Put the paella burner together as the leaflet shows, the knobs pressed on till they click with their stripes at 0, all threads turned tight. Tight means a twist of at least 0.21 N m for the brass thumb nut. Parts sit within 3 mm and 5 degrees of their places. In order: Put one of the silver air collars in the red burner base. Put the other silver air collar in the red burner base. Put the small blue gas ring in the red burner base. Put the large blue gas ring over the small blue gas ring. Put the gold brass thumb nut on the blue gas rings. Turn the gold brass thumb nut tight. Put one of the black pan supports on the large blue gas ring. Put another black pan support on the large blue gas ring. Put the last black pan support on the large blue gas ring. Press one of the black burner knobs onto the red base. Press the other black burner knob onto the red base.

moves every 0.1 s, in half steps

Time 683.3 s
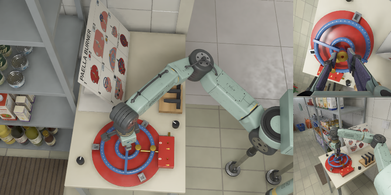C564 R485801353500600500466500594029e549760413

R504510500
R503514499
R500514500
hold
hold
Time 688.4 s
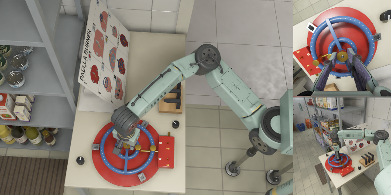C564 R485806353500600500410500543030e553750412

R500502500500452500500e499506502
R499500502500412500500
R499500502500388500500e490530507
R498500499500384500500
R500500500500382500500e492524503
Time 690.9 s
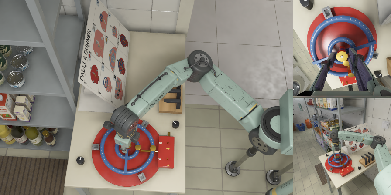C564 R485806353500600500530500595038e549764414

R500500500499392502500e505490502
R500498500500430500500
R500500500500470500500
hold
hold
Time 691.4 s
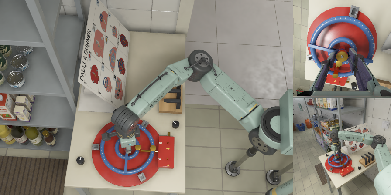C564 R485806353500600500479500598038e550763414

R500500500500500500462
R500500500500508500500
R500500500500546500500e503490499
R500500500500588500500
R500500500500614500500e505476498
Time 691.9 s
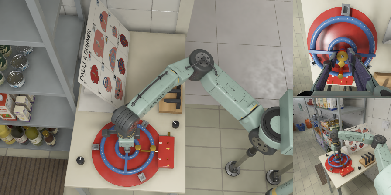C564 R485806352500600500508500600030e550762414

R500500500500620500500
R500500500501616498500e508472497
R500500500501614498500
R502500501500616500500e509470495
R502500501500616500500
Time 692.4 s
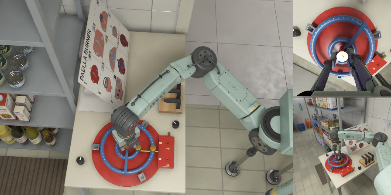C564 R485806352500600500590500544029e552755413

R502500501501618498500e510468493
R502500501501616498500e503486497
R502500501501618498500
R502500501500618500500
R503500499500618500500e497508501
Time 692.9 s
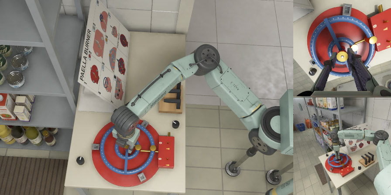C564 R485807353500600500584500445029e553751412

R503500499498618499500
R503500499498618499500
R501500498499614497500e498502499
R501500498499616497500
R501500498498616499500e497506501
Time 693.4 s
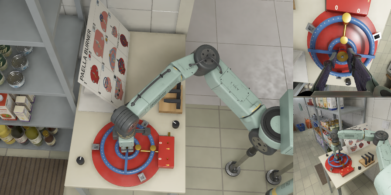C564 R485807353500600500495500400029e553752412

R501500498500616500500e499506502
R501500498500616500500
R501500498500618500500e499506502
R501500498500618500500
R499500497500616500500
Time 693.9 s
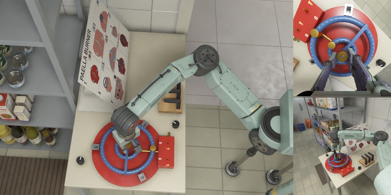C564 R485807353500600500412500452029e553752413

R498500499500618500500e500502500
R498500499500616500500
R498500499500610500500
R498500499499574502500
hold
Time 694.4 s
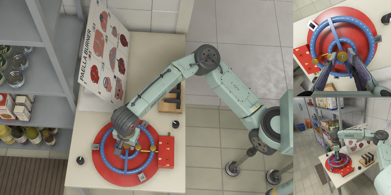C564 R485807353500600500409500541029e553751412

hold
R498500499500500500500
hold
hold
R500500500500498500510
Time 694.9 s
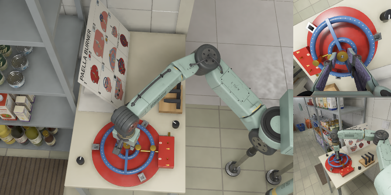C564 R485807353500600500410500543029e553750412

R500500500500490500509
R500500500500452500500
R499500502500412500500e493522506
R497500501499386502500
R500500500500384500500e495524506
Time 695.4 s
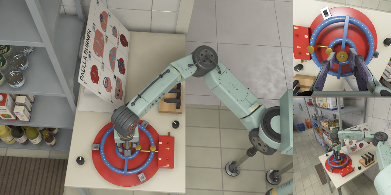C564 R485807353500600500402500483038e552755413

R501502498500384500500
R500500500500384500500e493522501
R500500500500386500500
R500500500500384500500e493522501
R500502500500382500500
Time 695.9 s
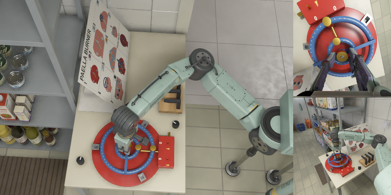C564 R485807353500600499464500407038e550761414

R500500500502382501500e494518499
R500500500500382500500
R500500500500384500500e501492498
R500502500500382500500e504486500
R500498500502384501500
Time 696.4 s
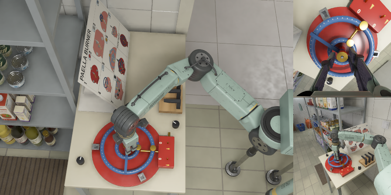C564 R485807353500600500562500421038e550762414

R500498500500384500500e496514500
R498500499500382500500e504492502
R500502500500384500500e505490502
R500500500500382500500e500502500
R500500500500382500500
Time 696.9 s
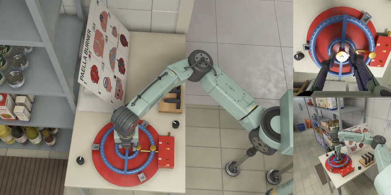C564 R485807353500600500599500513038e549763414

R500500500500382500500e504494502
R500500500500384500500e504486500
R500498500500384500500
R500500500500382500500e496516500
R500502500500382500500e504492502
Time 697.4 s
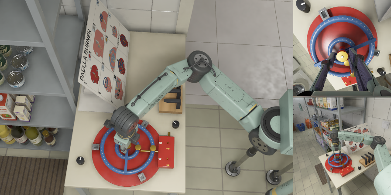C564 R485807353500600500539500592038e549764414

R500500500500384500500e507486503
R500500500500392500500
R500500500500428500500
Re500500500
hold
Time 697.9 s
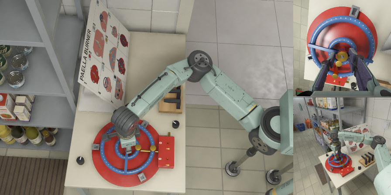C564 R485807353500600500478500597038e549764414

hold
R500500500498500499462
R500500500498508499500
R500500500500546500500
R500500500500588500500e504484500
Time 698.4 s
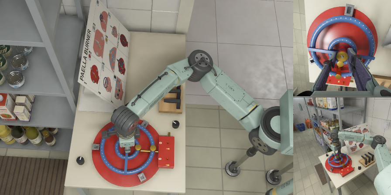C564 R485807353500600500498500600030e549763414

R500500500500610500500
R500500500500618500500e507474499
R502500501501618498500
R503500499501616498500e508472497
R503500499501616498500
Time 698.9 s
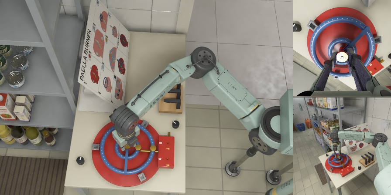C564 R485807353500600500585500553029e551758414

R503500499500618500500e509470495
R501500498500616500500
R501500498500616500500e508470493
R501500498500616500500e502490496
R501500498498616499500
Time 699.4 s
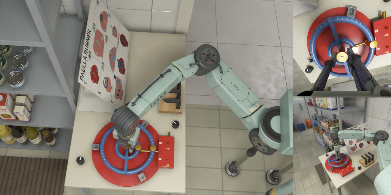C564 R485807353500600500589500455029e553752413

R499500497498618499500
R499500497498616499500e496508500
R499500497500618500500
R499500497500618500500e496508500
R498500499500618500500
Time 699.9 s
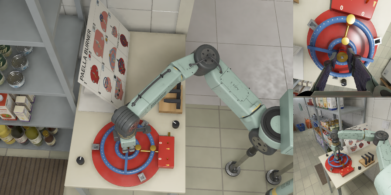C564 R486807353500600500506500400029e553752413

R498500499500618500500
R498500499500616500500e497508501
R498500499500618500500
R497500501500616500500
R497502501500618500500e502498501
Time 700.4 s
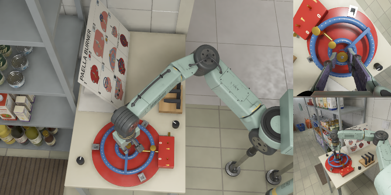C564 R485807352500600500417500444029e552752412

R497502501500616500500
R499502502500616500500
R499502502500616500500
R499502502500608500500e510472493
R501502503500572500500
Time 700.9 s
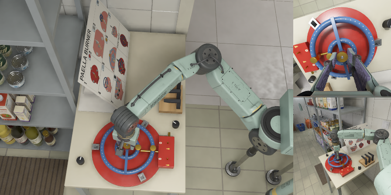C564 R485807352500600500407500537029e553748412

R501500503500530500500
hold
hold
R501500503500500500510
R501500503500492500509
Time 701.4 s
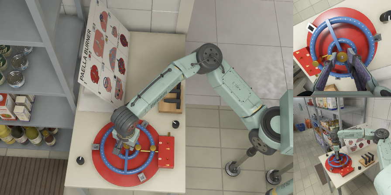C564 R485807352500600500410500543031e554747411

R501500503500452500500
R500500500500410500500e493522506
R500502500502388501500
R501500498500384500500
R500500500500382500500e491528505
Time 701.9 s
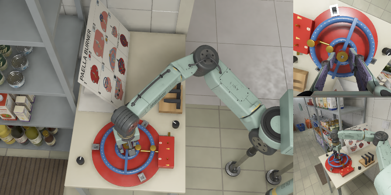C564 R485807353500600500408500462038e552753413

R500500500500384500500
R500500500500386500500
R500502500500386500500e494524504
R498502499500384500500
R500500500500382500500e495520502
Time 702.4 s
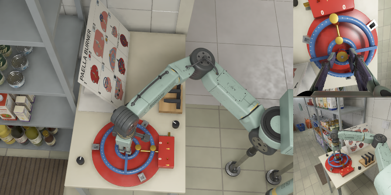C564 R485807353500600500484500401038e550760414

R500500500500380500500
R500500500499384502500e497520503
R501500498499384502500
R500500500502384501500e502498501
R500500500502384501500e504484500
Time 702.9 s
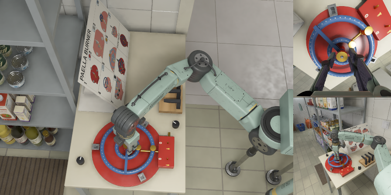C564 R485807353500600500577500436038e549764414

R500500500500384500500
R500500500500382500500e497512501
R500502500500384500500e502498501
R500500500500384500500e504486500
R500498500500384500500
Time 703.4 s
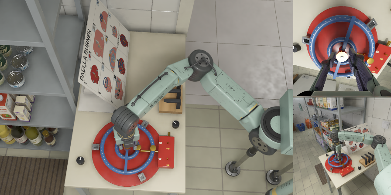C564 R485807353500600500594500533038e550763414

R500498500500382500500e497512501
R500500500500384500500e502498501
R500500500500382500500e504486500
R500500500500382500500e502496501
R500500500499382502500
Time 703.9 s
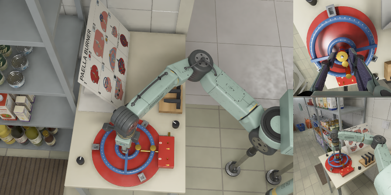C564 R485807353500600500520500598038e549763414

R500502500499390502500e494518499
R500502500500430500500
R500500500500470500500
hold
hold
R500500500500502500462
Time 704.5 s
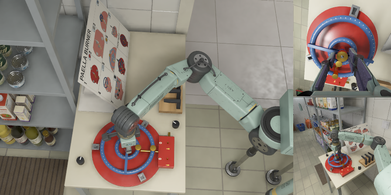C564 R485807353500600500478500598038e549766414

R500500500500508500500
R500500500500546500500
R500500500500588500500e504482500
R500500500500612500500
R500500500501618498500e505476498
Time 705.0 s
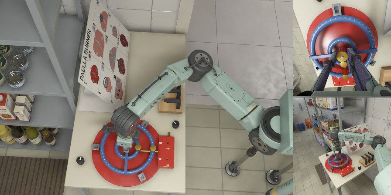C564 R485807353500600500528500596029e550763414

R500498500501618498500
R500498500500618500500e506472496
R500498500500616500500
R500498500501618498500e507468494
R500498500501616498500
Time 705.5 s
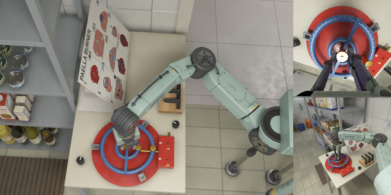C564 R485807353500600500597500524029e551757414

R500498500501616498500e507470494
R500498500501616498500
R500498500501618498500
R500498500501618498500e501498498
R500498500500616500500
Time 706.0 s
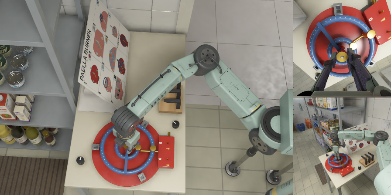C564 R485807353500600500571500430029e553752413

R500498500498618499500e500502500
R500498500498616499500e499504502
R500498500498618499500
R500498500498618499500e500498500
R500498500498618499500
